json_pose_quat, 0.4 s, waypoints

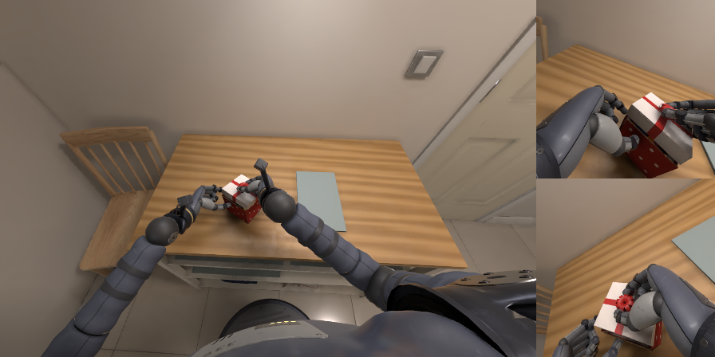R 511 -16 121, 46 71 -53, 68 -67 -30, 16, tips 15 25 124, 15 69 125, 7 44 69, -10 41 61, -22 40 55. L 504 56 77, 16 -80 -57, -98 -20 0, 26, tips 15 -18 124, 15 -75 125, 6 -43 74, -10 -41 66, -21 -39 60. Base. Head -12 52. Camera 124 -15 636, 61 -12 -78, -20 -98 0
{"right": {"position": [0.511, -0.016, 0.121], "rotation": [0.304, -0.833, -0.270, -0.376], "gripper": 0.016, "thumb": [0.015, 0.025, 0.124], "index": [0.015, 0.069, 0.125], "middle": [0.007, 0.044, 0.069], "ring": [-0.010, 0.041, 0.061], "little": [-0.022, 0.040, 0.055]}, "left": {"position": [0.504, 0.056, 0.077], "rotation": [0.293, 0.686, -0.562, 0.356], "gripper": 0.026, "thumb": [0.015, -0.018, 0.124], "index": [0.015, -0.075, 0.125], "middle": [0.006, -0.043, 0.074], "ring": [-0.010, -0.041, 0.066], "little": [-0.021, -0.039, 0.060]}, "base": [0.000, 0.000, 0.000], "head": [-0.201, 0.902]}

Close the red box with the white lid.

{"right": {"position": [0.504, -0.011, 0.119], "rotation": [0.279, -0.839, -0.283, -0.372], "gripper": 0.019, "thumb": [0.015, 0.023, 0.124], "index": [0.015, 0.071, 0.125], "little": [-0.021, 0.040, 0.055]}, "left": {"position": [0.505, 0.055, 0.077], "gripper": 0.025, "thumb": [0.016, -0.019, 0.124]}}
